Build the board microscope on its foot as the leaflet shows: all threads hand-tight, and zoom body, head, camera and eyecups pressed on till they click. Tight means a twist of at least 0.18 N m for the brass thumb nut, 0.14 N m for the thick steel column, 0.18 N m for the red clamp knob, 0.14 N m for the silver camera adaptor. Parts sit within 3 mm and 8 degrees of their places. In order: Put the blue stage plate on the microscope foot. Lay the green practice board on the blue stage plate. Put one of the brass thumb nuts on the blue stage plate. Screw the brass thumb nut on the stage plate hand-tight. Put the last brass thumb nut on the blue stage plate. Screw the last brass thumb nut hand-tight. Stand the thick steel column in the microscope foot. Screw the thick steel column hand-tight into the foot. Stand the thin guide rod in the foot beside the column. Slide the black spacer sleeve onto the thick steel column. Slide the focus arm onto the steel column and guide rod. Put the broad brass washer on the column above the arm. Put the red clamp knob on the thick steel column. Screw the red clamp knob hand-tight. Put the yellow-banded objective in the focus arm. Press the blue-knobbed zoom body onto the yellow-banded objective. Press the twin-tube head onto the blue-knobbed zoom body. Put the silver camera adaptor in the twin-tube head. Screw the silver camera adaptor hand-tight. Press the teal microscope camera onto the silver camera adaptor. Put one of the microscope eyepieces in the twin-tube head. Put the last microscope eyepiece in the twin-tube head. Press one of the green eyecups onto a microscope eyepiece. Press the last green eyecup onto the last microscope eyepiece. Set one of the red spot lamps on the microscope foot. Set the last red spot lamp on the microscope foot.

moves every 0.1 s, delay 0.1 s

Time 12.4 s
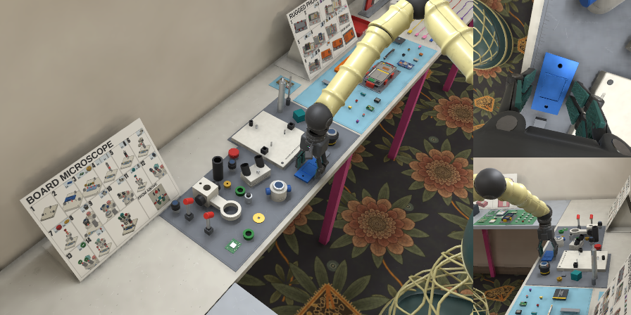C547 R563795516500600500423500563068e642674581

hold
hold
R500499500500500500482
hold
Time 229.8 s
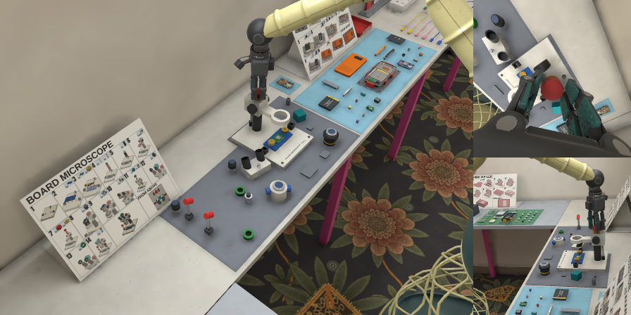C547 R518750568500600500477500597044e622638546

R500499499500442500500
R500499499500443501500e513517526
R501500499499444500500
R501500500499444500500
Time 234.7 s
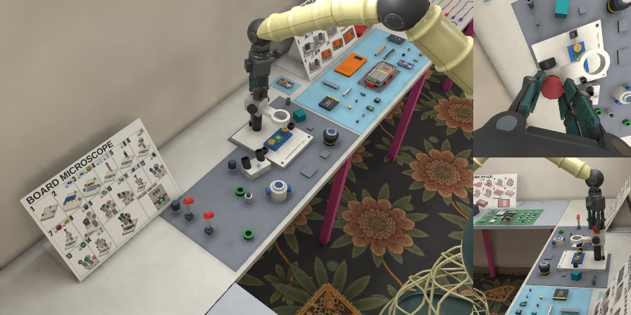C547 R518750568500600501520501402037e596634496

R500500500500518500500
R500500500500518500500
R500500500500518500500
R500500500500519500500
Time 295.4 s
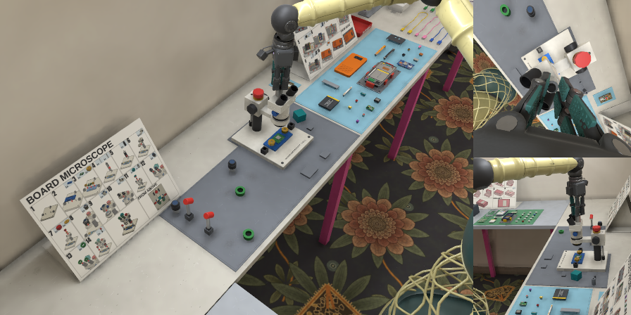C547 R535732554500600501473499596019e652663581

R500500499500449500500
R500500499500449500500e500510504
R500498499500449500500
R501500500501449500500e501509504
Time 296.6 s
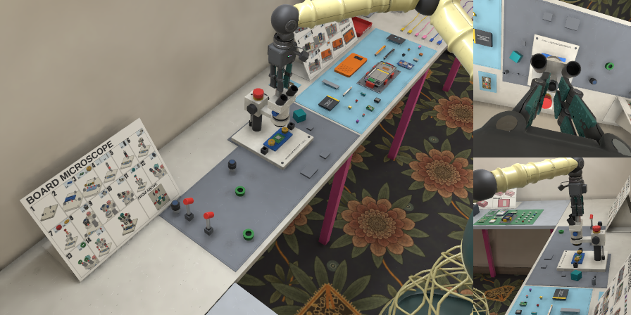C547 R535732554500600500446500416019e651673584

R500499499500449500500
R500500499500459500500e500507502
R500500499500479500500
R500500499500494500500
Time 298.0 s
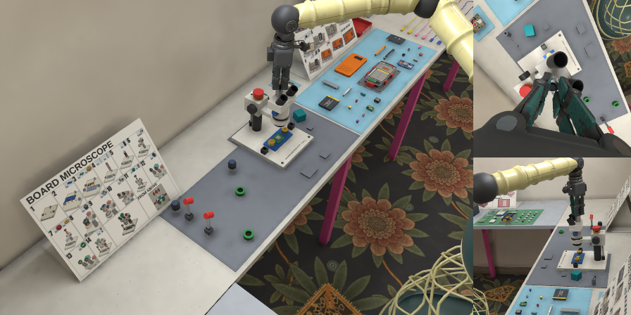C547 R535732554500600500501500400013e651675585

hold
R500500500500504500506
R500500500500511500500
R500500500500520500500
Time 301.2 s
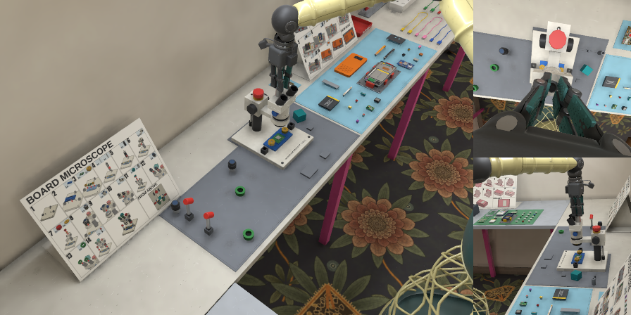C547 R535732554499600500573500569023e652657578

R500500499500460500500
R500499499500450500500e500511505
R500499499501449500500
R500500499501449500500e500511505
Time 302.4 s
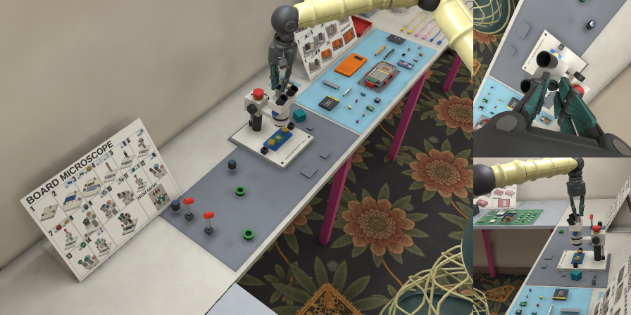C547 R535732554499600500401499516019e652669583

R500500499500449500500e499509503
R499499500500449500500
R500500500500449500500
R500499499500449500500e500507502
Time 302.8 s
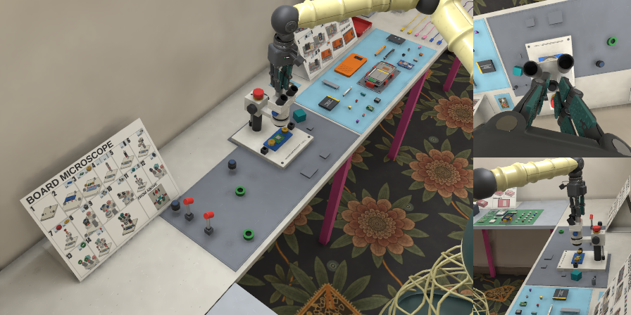C547 R535732554500600500418500443019e651671584

R500499499501449501500
R501500500501449500500e500509503
R501499499500449500500
R500500499500457500500
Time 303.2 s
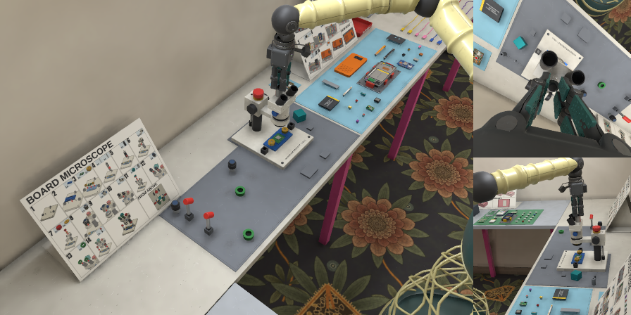C547 R535732554499600500481500402019e651675585

R500500499500477500500
R500500499500493500500
hold
R500499499
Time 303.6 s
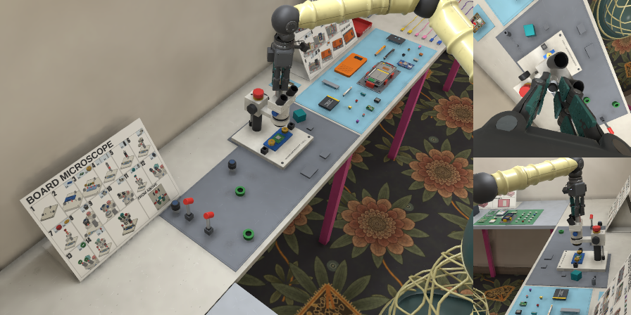C547 R535732554499600500502500400019e651675585

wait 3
R500500499500500500503
hold
R501499499500500500497
hold
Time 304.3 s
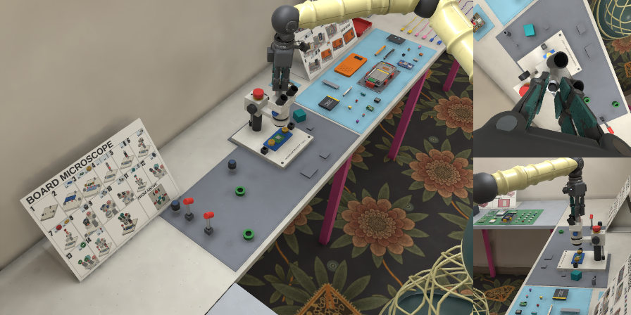C547 R535732554499600500502500400021e651675585

R500499499500500500496
hold
R500500499500500500496
hold
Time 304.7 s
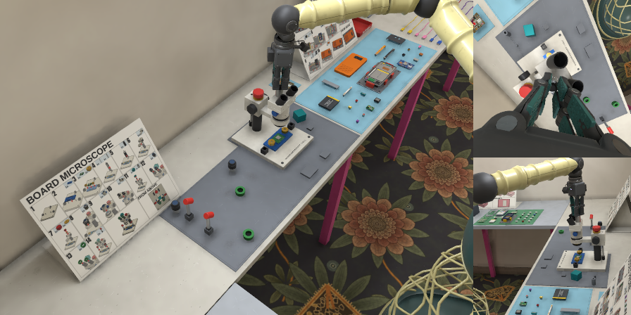C547 R535732554499600500502500400013e651675585

R500499499500503500494
R500499499500510500494
R500499499500519500494e500500500
R500499499500529500500
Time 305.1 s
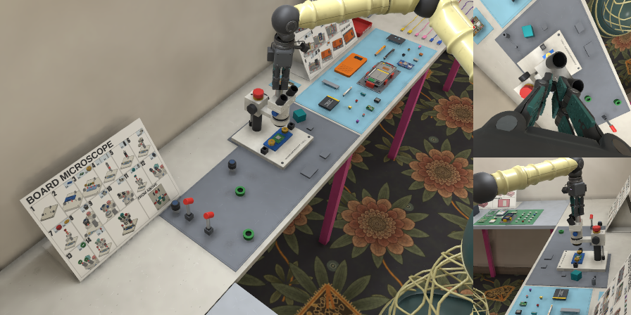C547 R535732554499600500491500400012e651675585

R500499499500539500500
R500499499500546500500e500494498
R500499499500550500500
R500499499500552500500e500496499
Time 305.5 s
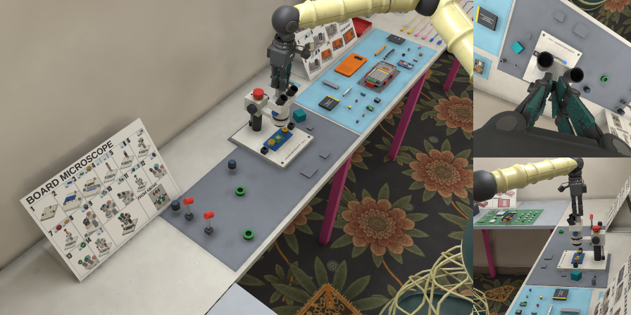C547 R535732554499600500435500424011e652672584

R500499499500552500500
R500499499499552500500
R500499499499552500500e500495498
R500499499500552500500
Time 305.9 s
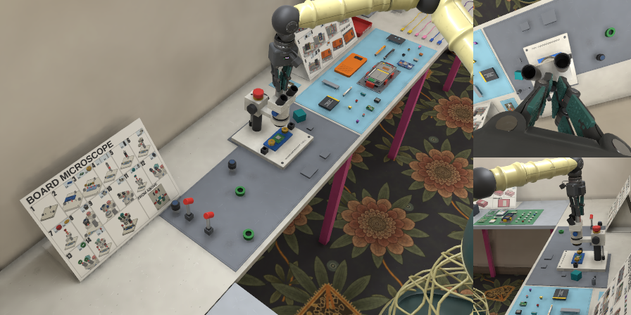C547 R535732554499600500400499491011e652670584

R500499499500552500500
R500499499499552500500e500493497
R500499499499552500500
R500499499499548500500e499493497
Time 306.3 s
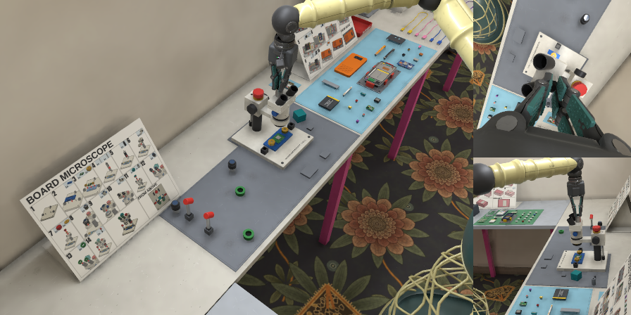C547 R535732554499600500423499564011e652666582

R500499499500542500500
R500499499500526500500
R500499499500510500500
hold
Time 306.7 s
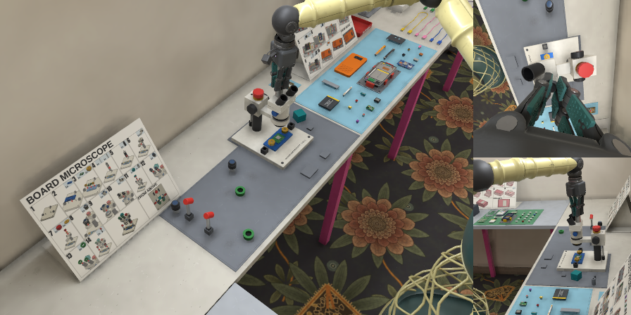C547 R535732554499600500464499593011e652664581

hold
R500499499500507500500e499502501
R500499499500515500500
R500499499500517500500
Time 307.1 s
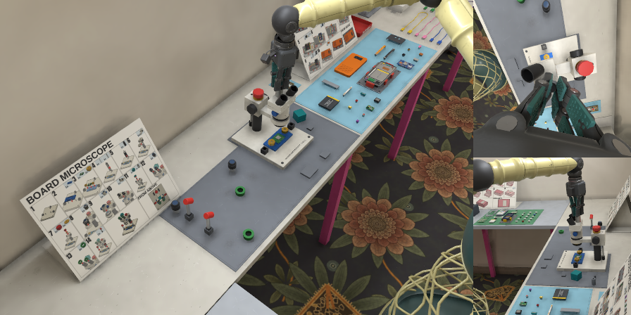C547 R535732554499600501472499596011e652664582

R500499499500517500500
R500499499499517500500
R500499499499517500500
R500499499500518500500e499499499
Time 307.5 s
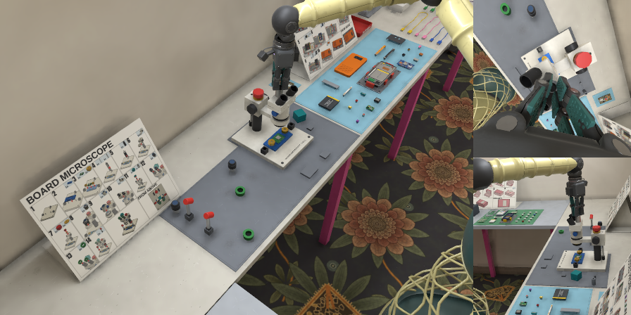C547 R535732554499600500497500600011e652662581

R500499499500518500500
R500499499500517500500
R500499499500517500500
R500499499500517500500
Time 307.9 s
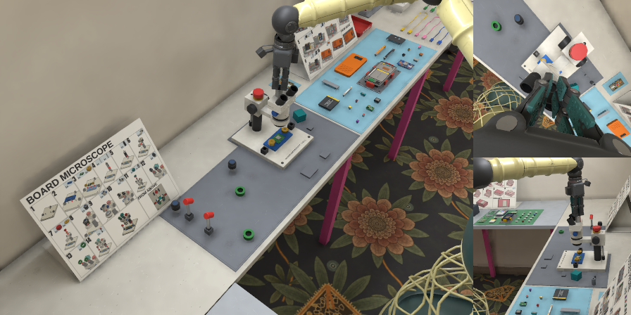C547 R535732554499600501524500597011e652661580

R500499499500517500500
R500499499500517500500e500499499
R500499499499518500500
R500499499499518500500
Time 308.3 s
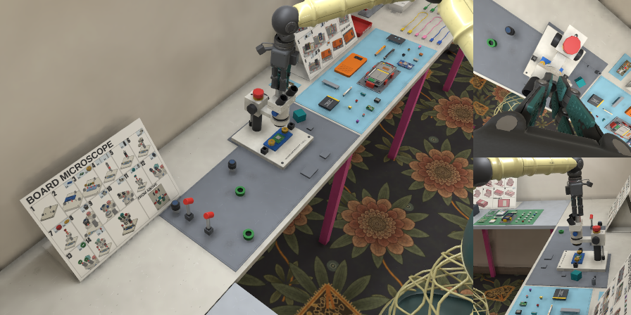C547 R535732554499600501548500588011e652659579

R500499499500517500500
R500499499500513500500
R500499499500497500500
hold
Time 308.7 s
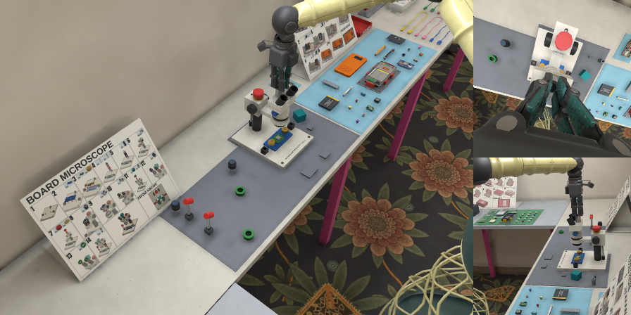C547 R535732554499600500564500577011e652658579

hold
hold
hold
R500499499500506500500
R500499499500512500500
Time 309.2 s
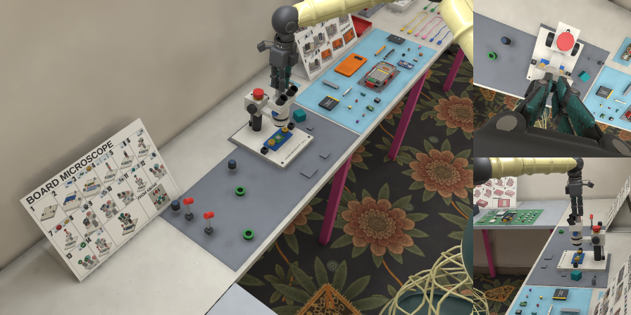C547 R535732554499600500560500580011e652658579

R500499499500509500500
R500499499500504500500
hold
hold
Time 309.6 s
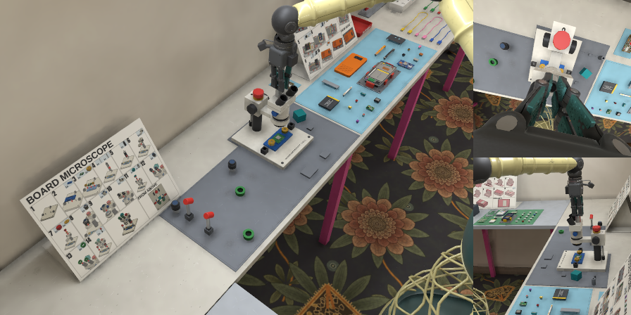C547 R535732554499600500568500574011e652657578

R500499499500501500514
R500499499500501500508
hold
hold
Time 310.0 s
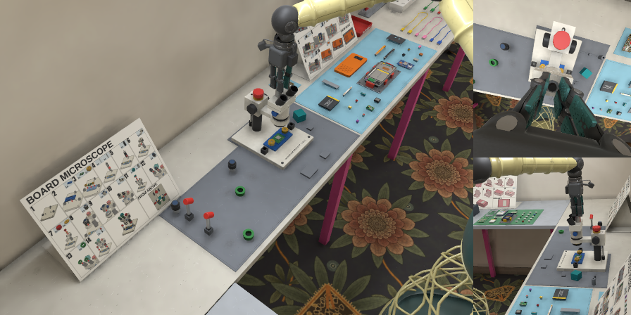C547 R535732554499600500568500573019e652657578

R501497500e501503502
R501492499
R507486508500503500500
R519480523500508500500
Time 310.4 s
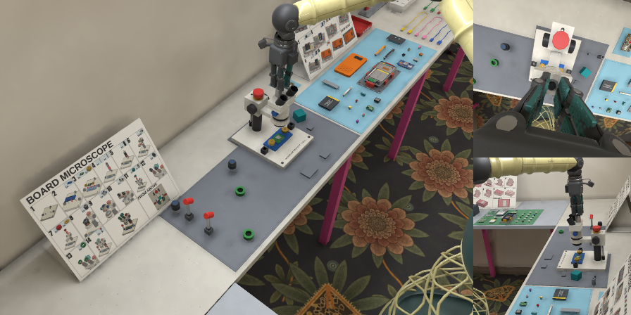C547 R536729555499600500570500572019e654657579

R531485537500512500531e536507516
R536500543500514500500e539515519
R531522539500512499500e533521518
R522542528500509499500e521524515
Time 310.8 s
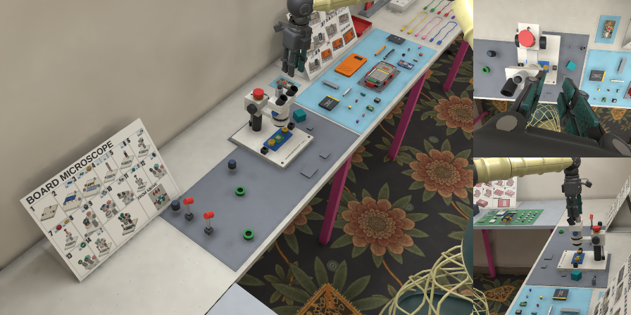C547 R550729572499600500581501558050e669662586

R515553518501507499500e512524512
R513557515501506499500
R513558514500505500500
R513557514500505500500e506522508
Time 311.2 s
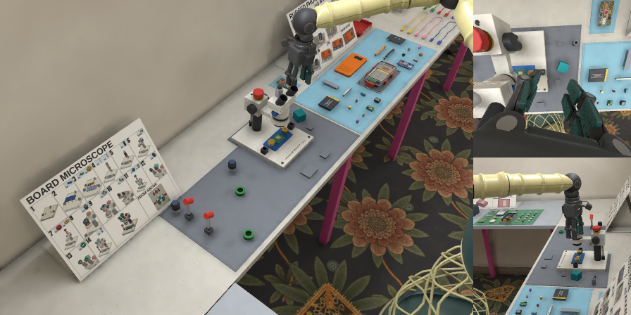C547 R555754579500600500586500550050e673672591

R512553513500504500500e505521507
R510546511500504500500e504519506
R508538509e502514504
R506531506500502501500
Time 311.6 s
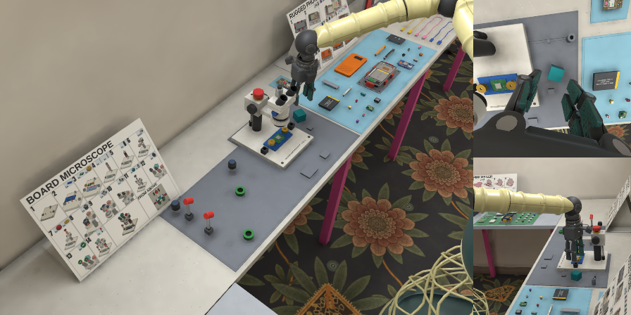C547 R560775585500600500589500545050e674680593

R503524503
R501517501501501500500
R500512500
R500507499
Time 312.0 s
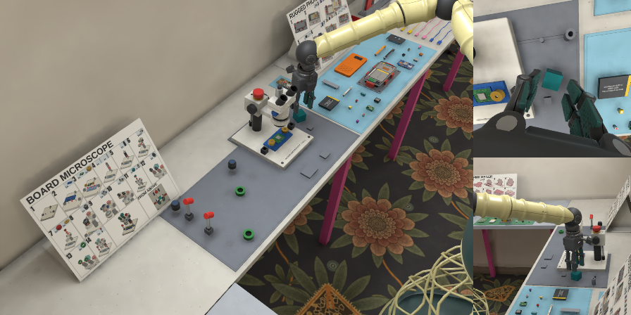C547 R561783586500600500590500544050e672682593

R500503499
hold
hold
hold
hold
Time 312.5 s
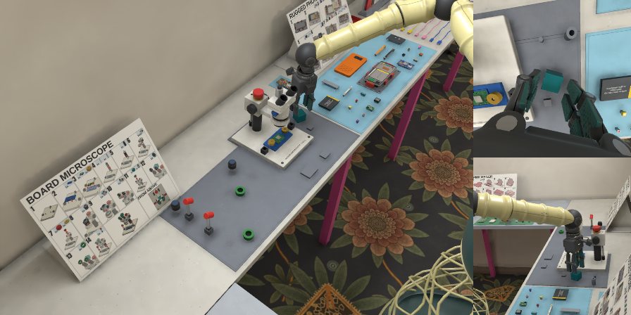C547 R561784586500600500590500544050e672682593

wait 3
R500509499
R500519499
R500520500e496508501
R500515500
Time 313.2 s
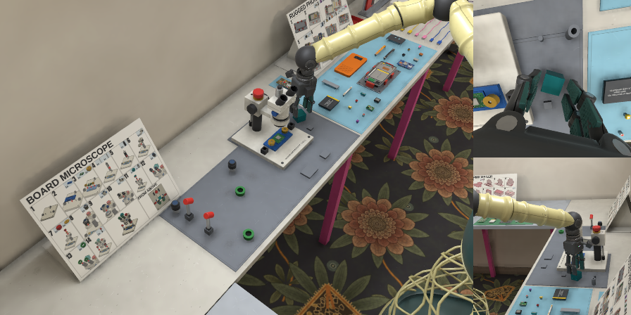C547 R561790586500600501590499544050e670684593

R501510499
R501505499
R501502499
hold
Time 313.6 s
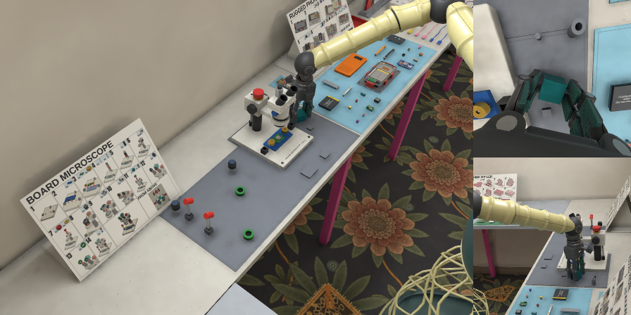C547 R561793586500600500590500544050e669685593

hold
R500499499500500501480
hold
hold
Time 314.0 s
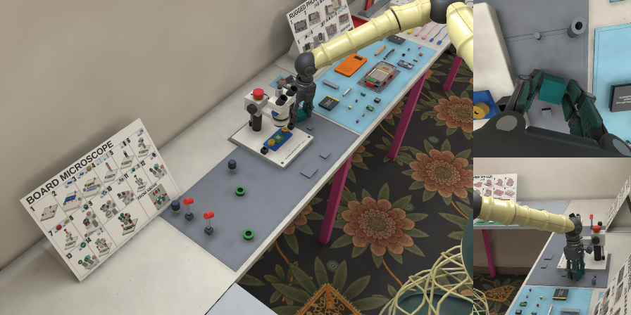C547 R561794586499600500590500544044e670685593

hold
hold
hold
R499496500500500500490
R499491500
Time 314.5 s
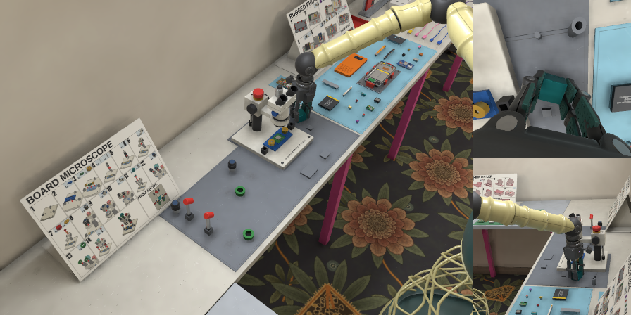C547 R561794586499600500590500544038e670685593

R499479498500499500500
R498466495
R494452491501497499500e505487498
R491444487501495499500
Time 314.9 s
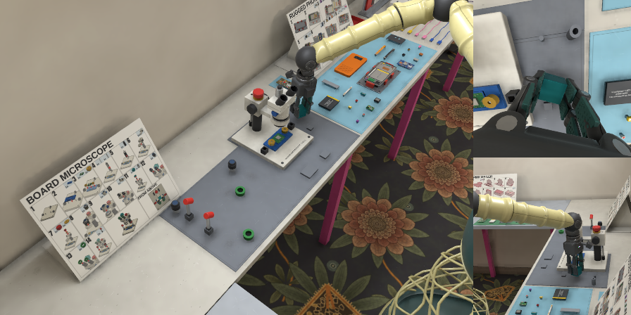C547 R560783585499600500589501545038e673681593

R489441485500495499500
R488440485500495500500e498480494
R488440485500494500500e496480493
R489441485500494499500e494479492
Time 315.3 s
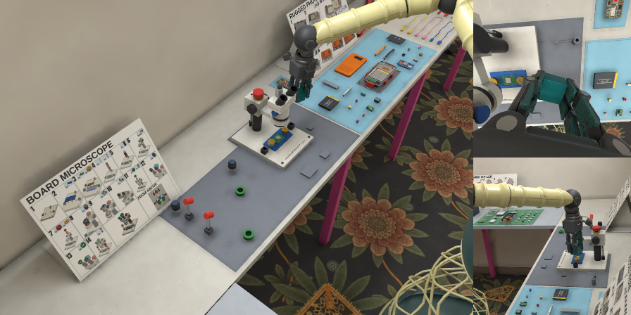C547 R555758579499600501586500552038e672672591

R488441484500495499500
R487442483500495500500
R482447477500492500500e484475486
R477455470500489500500e476477484
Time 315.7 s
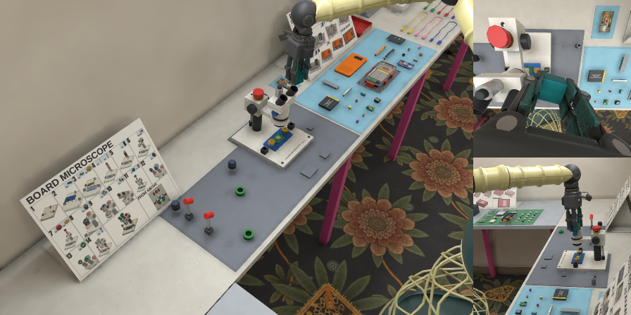C547 R550732572499600501581500559038e668662586

R474470467501488499500e472480483
R474483467501488500500e472485484
R478492472500489500500e476491487
R483497478499491501500
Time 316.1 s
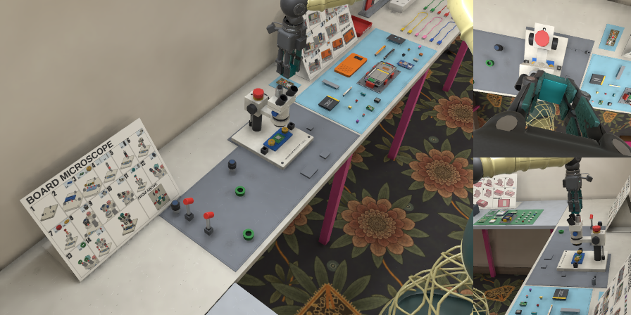C547 R539721559500600502569499572038e656655579

R490505486500494501500
R495509493
R498509497
R500506499
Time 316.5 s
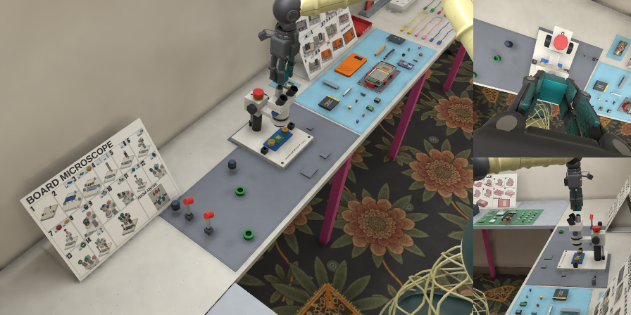C547 R535723553499600502563499577038e652654577

hold
hold
hold
hold
hold
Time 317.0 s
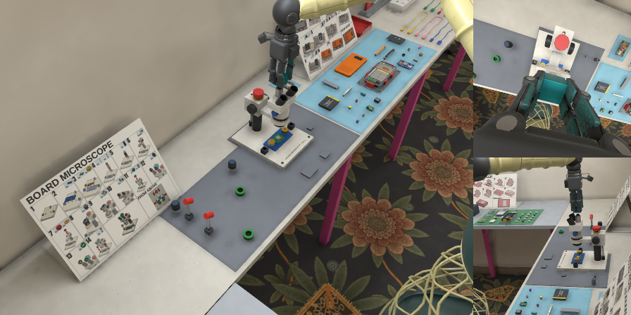C547 R535725553499600502564499577038e652655577

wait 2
R500501499
R500503499
R501505499499500500500
R501505500
R500505500
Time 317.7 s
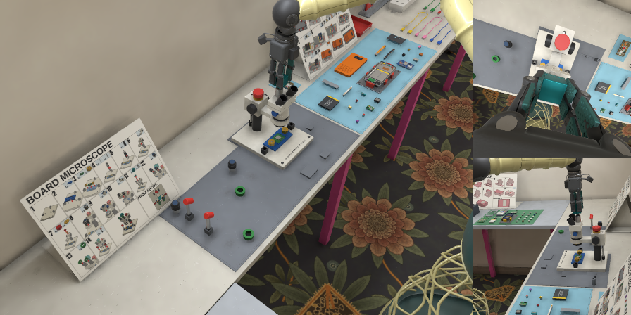C547 R535726553499600501564500577038e653656578

R500505499
R500505499
R501504499
R501504499
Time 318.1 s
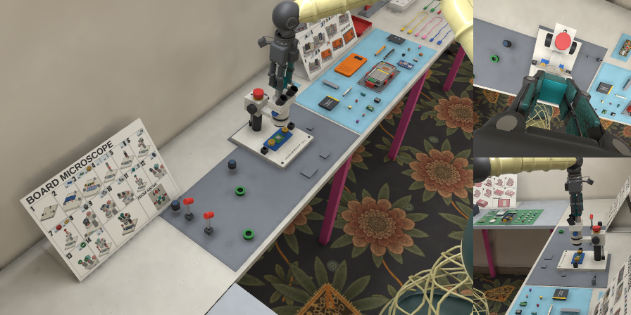C547 R535729554499600501564500577038e652656578

R500505499
R500506500e498505502
R500507499
R500500500
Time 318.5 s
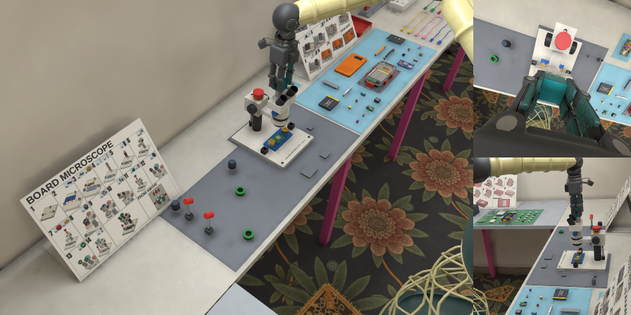C547 R535730554499600501564500577038e652657578

hold
R500500499
hold
hold
